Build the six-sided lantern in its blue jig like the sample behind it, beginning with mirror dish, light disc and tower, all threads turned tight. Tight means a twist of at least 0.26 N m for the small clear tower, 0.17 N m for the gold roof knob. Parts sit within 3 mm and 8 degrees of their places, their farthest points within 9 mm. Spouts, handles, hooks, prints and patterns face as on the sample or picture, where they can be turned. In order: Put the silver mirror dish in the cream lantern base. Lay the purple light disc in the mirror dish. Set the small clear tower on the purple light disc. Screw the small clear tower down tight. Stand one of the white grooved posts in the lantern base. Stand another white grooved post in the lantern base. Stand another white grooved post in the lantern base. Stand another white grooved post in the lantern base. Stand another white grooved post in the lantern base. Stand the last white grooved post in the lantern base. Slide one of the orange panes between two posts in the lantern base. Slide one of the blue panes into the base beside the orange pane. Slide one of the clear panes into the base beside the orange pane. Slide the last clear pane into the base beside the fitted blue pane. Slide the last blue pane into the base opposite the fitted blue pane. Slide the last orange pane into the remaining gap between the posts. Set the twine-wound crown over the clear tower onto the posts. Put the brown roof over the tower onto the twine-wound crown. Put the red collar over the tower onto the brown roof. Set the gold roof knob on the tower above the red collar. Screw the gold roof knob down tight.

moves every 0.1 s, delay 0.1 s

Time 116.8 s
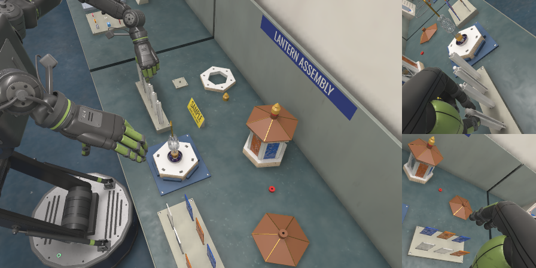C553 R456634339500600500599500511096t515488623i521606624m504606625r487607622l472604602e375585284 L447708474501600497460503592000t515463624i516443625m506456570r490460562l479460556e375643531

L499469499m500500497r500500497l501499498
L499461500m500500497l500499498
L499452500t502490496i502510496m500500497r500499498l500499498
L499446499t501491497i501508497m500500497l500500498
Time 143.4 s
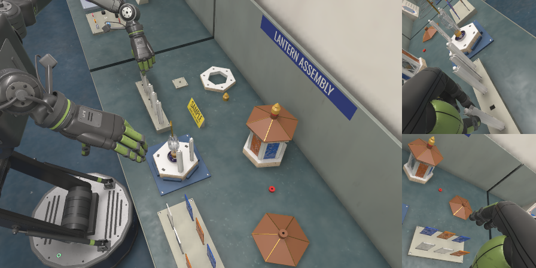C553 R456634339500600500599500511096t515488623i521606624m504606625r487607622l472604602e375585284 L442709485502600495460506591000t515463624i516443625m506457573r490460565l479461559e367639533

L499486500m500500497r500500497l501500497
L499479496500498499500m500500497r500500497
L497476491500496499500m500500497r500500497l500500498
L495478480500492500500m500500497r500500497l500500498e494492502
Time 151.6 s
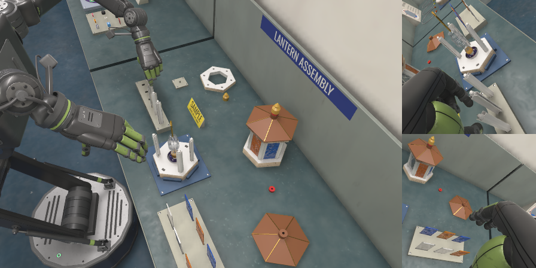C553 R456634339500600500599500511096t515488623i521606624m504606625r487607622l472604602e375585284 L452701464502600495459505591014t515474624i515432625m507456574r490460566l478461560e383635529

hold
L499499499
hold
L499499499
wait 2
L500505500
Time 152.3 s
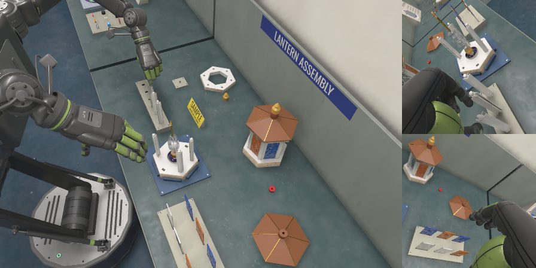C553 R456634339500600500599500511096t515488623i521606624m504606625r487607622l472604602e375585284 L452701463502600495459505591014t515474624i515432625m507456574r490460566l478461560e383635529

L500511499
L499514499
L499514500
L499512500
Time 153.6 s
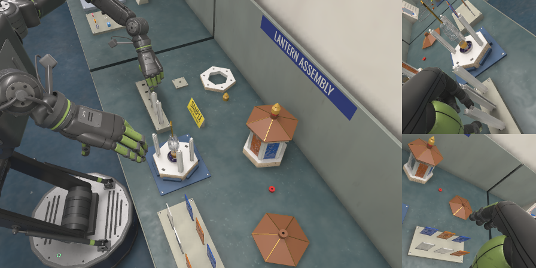C553 R456634339500600500599500511096t515488623i521606624m504606625r487607622l472604602e375585284 L452710463502600495459505591009t515470624i515437625m507456574r490460566l478461560e384639528

Li500505500
Lt500496500i500505500
Lt500496500i500505500
Lt500496500i500505500
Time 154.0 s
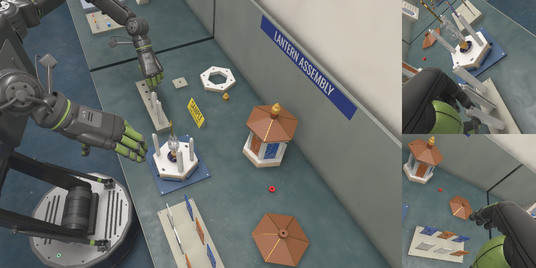C553 R456634339500600500599500511096t515488623i521606624m504606625r487607622l472604602e375585284 L452710463502600495459505591002t515466624i516442626m507456574r490460566l478461560e384639528

Lt501498499i501504498
Lt501491497i502510496m500500498r500499498l501500498
Lt502484494i503516493m500500497r500500497
Lt502482493i503517493m500500497r500500497l501500497
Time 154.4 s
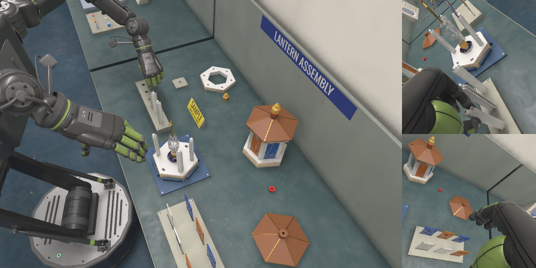C553 R456634339500600500599500511096t515488623i521606624m504606625r487607622l472604602e375585284 L452710463502600495459505591000t515465624i516444625m507456573r490460565l479461559e384639528

L499494500m500500497r500500497
L499485499t502483494m500500497r500500497l500500498
L498479496m500500497r500500497l500500498
L497477490m500500497r500500497l500500498
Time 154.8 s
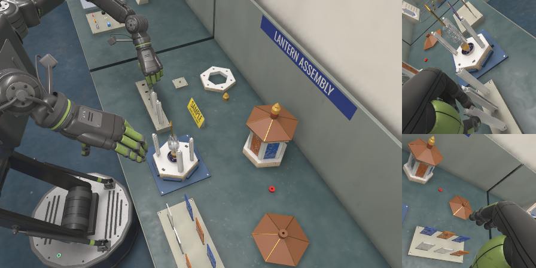C553 R456634339500600500599500511096t515488623i521606624m504606625r487607622l472604602e375585284 L452706463502600495459505591000t515464624i517445625m507456569r491460561l479461556e384638529

L494479477500501500500e507489498
L490486461m500500497r500499497l500499498
L489490451
L492492448500501500500m500500497r499499498l500499498
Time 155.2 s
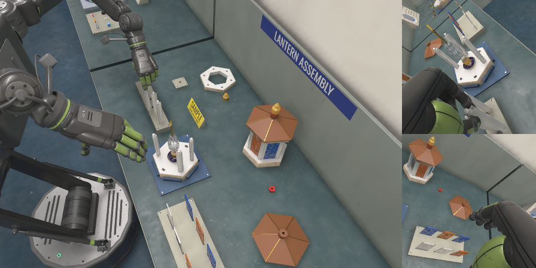C553 R456634339500600500599500511096t515488623i521606624m504606625r487607622l472604602e375585284 L449699450502600495460505592000t515464624i517445625m507456566r491460558l479460553e387634527

L500493449e536493479
L511494451e541493473
L523493457499501500500m500499499r500498499l500499499e540494470
L535493463
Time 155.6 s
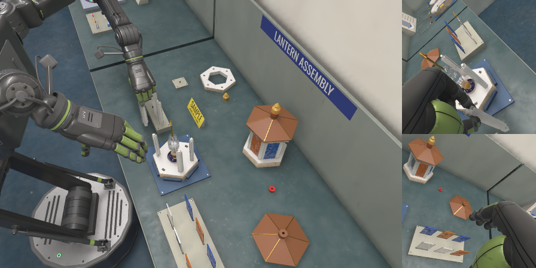C553 R456634339500600500599500511096t515488623i521606624m504606625r487607622l472604602e375586284 L451696429501600495462505592000t515464624i517445625m507456564r490459557l478459552e402631518

L541496469
L542499473
L533503480500501499500
L518510489
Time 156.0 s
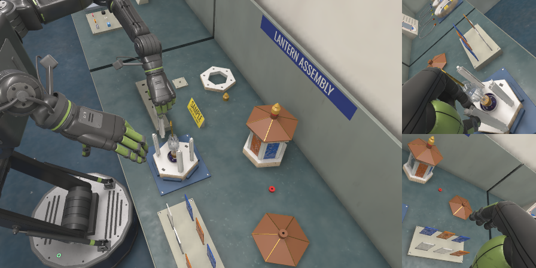C553 R456634339500600500599500511096t515488623i521606624m504606625r487607622l472604602e375585284 L468695414501600495462505593000t515464624i517445625m507455563r490457556l478458551e417632503

L507511497
L501506501
L499500501
hold
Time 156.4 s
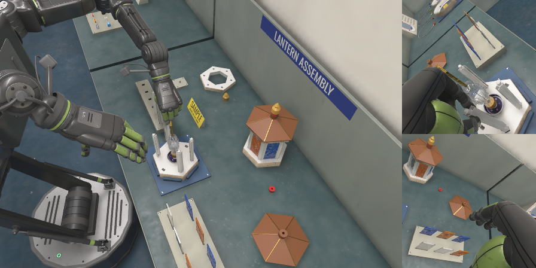C553 R456634339500600500599500511096t515488623i521606624m504606625r487607622l472604602e374585284 L472699412502600495463505593000t515464624i517445625m507455563r490457556l478458551e421636498

hold
L499502501499498499500
L500505501499496499500
L500506501
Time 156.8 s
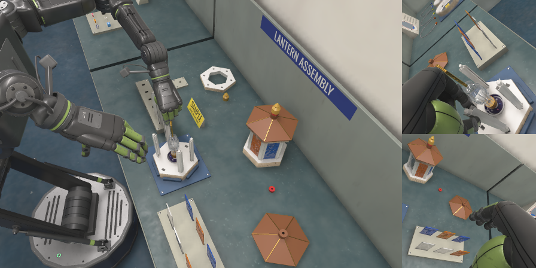C553 R456634339500600500599500511096t515488623i521606624m504606625r487607622l472604602e375585284 L472700412502600494461506592000t515464624i517445625m507455563r490457556l478458551e420636498

L499505501500499500500e501498499
L499504501e500499500
L499502501
hold
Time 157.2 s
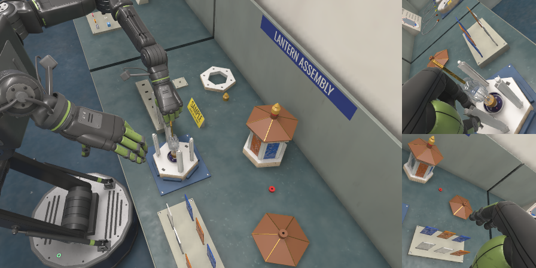C553 R456634339500600500599500511096t515488623i521606624m504606625r487607622l472604602e374586284 L472702412503600494460506591000t515464624i517445625m507455563r490457556l478458551e421636498

Lt503483494
L499501501
hold
L498501501t504479492i503521491
L498502501t505467484i506532482
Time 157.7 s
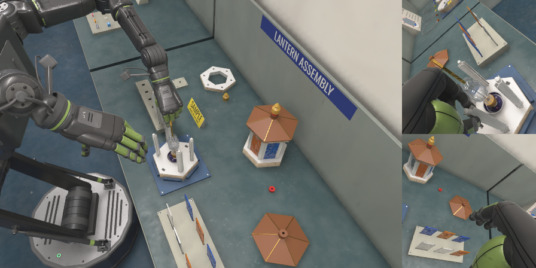C553 R456634339500600500599500511096t515488623i521606624m504606625r487607622l472604602e374586284 L472702412503600494459506591000t515464624i517445625m507455563r490457556l478458551e421636498

L498503502t506462479i507537476
L498507502i507538475
L498510502
L498513502t507463479
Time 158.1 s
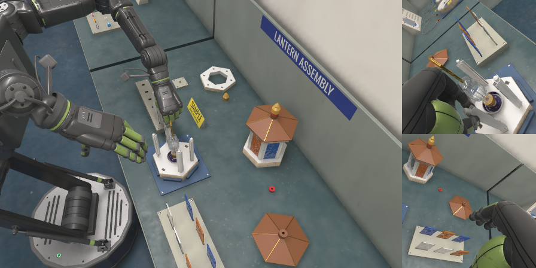C553 R455634339500600500599500511096t515488623i521606624m504606625r487607622l472604602e374586284 L472703412503600494459507591000t515463623i517445625m507455563r490457556l478458551e421637498

L498515503
L498515502
L498513502
L498511502
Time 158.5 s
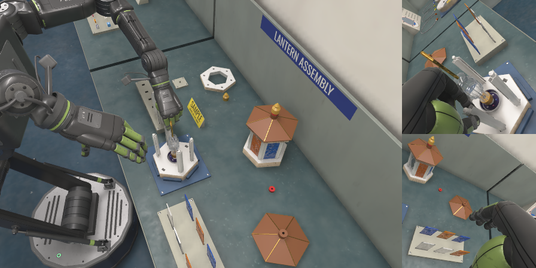C553 R455634339500600500599500511096t515488623i521606624m504606625r487607622l472604602e374586284 L472707412503600493459507591000t515462623i517445625m507455563r490457556l478458551e421639498

hold
hold
hold
L498505503t503480492i504522490
L498501503t500499500i500501500
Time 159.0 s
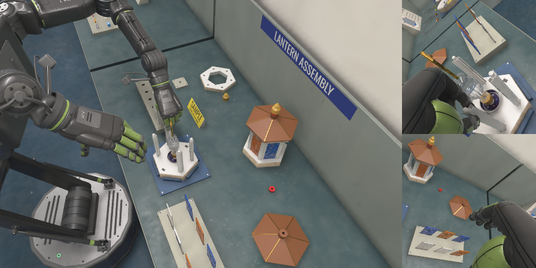C553 R455634339501600500599500511096t515488623i521606624m504606625r487607622l472604602e375586284 L472707412503600493459507591000t515462623i517445625m507455563r490457556l478458551e421640498

L498500502t500502500i500498500
L498499502t500503500i500496500
L498492501t501507500i500492500m500500502r500501502l500501501
L499483502t501509500i499491499m500502506r500503503l500500503e499489502
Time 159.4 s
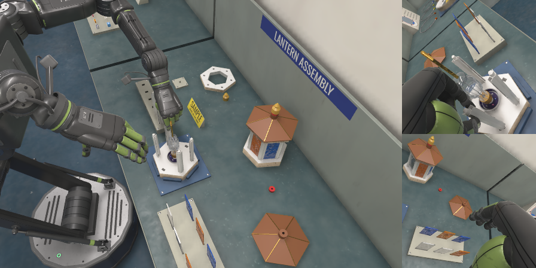C553 R456634339500600500599500511096t515488623i521606624m504606625r487607622l472604602e375586284 L472707413502600494459506591003t514466623i516441625m507455563r490457556l478458551e420639498

L498477505500498500500t501505501i499494500m500501504r500502506l500501503e498484504
L497477512500496500500t500502501i499498500m500502505r500501504l501502506
L496480527500492500500m500502504
L496481541501489500500r500500502
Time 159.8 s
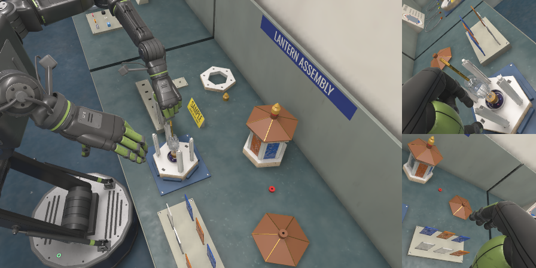C553 R456634339500600500599500511096t515488623i521606624m504606625r487607622l472604602e374585284 L471698417503600495455506589012t515473624i515433625m507457569r490460562l478460556e419633501

L494485548501488501500m499500502r500500502l500500502e473487529
L494487550500488501500m499499502r500500502e471490528
L494488551501488501500r500500502
L494488551501489501500r500500502
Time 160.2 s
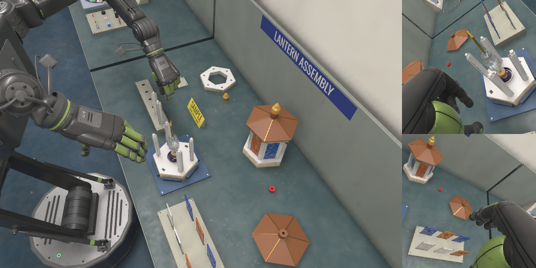C553 R456633339500600500599500511096t515488623i521606624m504606625r487607622l472604602e374585284 L470691438503600496440505580012t515473625i515434625m506458572r490460564l478461559e407628513

L494489550501489501500m500499502
L494488550501488501500
L494488549501488501500e470496516
L494488549501488501500e470495514
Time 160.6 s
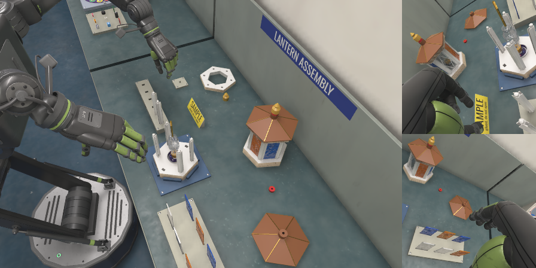C553 R456634339500600500599500511096t515488623i521606624m504606625r487607622l472604602e375585284 L468686460502600497426503568012t515473625i515434625m506457574r490460566l478461559e393628524

L494488549501489501500
L494488549501489501500
L495489549501488501500
L495492546501488501500
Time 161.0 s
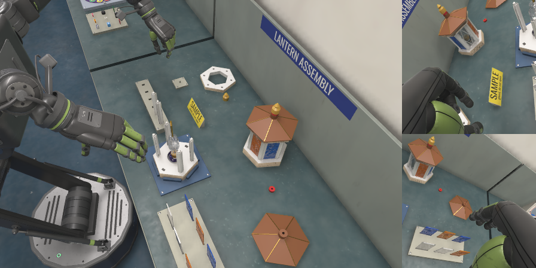C553 R456634339500600500599500511096t515488623i521606624m504606625r487607622l472604602e375585284 L466682482501600499416502554012t515473625i515434625m506457574r490460566l478461559e380627530

L496498534501490500500
L497502521500493500500
L498502510
L499500502501499500500
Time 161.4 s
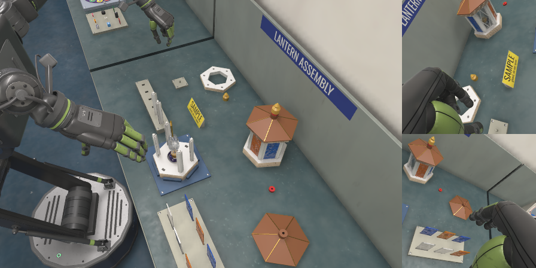C553 R456634339500600500599500511096t515488623i521606624m504606625r487607622l472604602e375585284 L465681496501600499409501542012t515473625i515434625m506457574r490460566l478461559e372629532

hold
hold
hold
hold
hold
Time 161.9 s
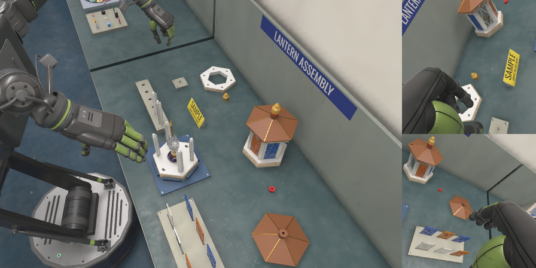C553 R456634339500600500599500511096t515488623i521606624m504606625r487607622l472604602e375585284 L465682496501600500409501542012t515473625i515434625m506457574r490460566l478461559e372629532

L498499499
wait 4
R498499500500499500500
R496498501499497499500
R494497502498494499500e501507495
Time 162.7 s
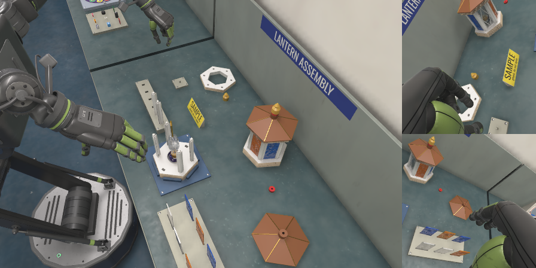C553 R455634339500600500599500511096t515488623i521606624m504606625r487607622l472604602e375585284 L465682496501600500409501542012t515473625i515434625m506457574r490460566l478461559e372629532

R492496503498492498500e502511492
R491496504497490498500e501511492
R490494504496488497500e500512492
R488493505496486496500e500515490
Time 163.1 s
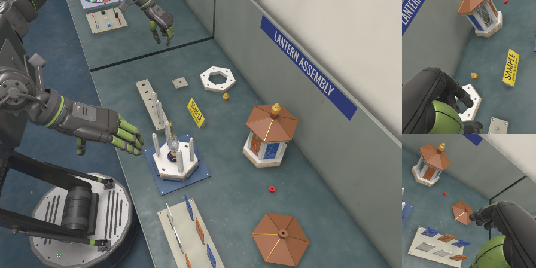C553 R453632341503600496597498523096t515488623i521606624m504606625r487607622l472604602e375589281 L465682496501600500409501542012t515473625i515434625m506457574r490460566l478461559e372629532

R486491505495484494500e499518488
R485491504494482493500e499520488
R484490502493480492500e500523488
R483488501492480490500e500525488
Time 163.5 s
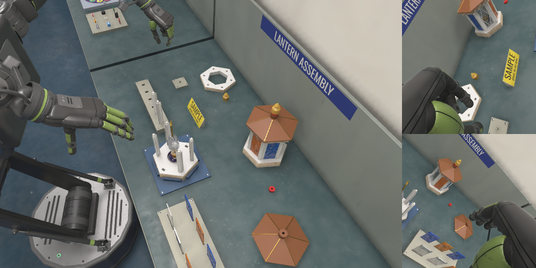C553 R448629343514599490589492546096t515488623i521606624m504606625r487607622l472604602e374597277 L465682496501600500409501542012t515473625i515434625m506457574r490460566l478461559e372629532

R482488499490479488500e500528488
R481488497489479486500e501531489
R481487494488479484500e500534489
R481486492487479482500e501536491
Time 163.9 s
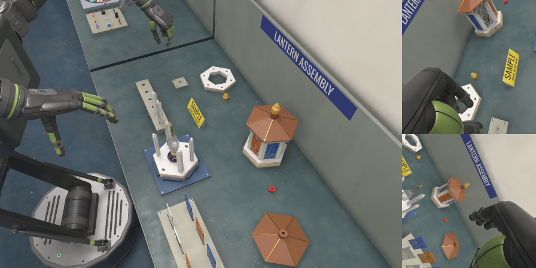C553 R441624342536592483568487572096t515488623i521606624m504606625r487607622l472604602e374609271 L465682496501600500409501542012t515473625i515434625m506457574r490460566l478461559e372629532

R481487489485480480500e501539492
R481488486484482478500
R482488484483484477500
R488492483489488481500
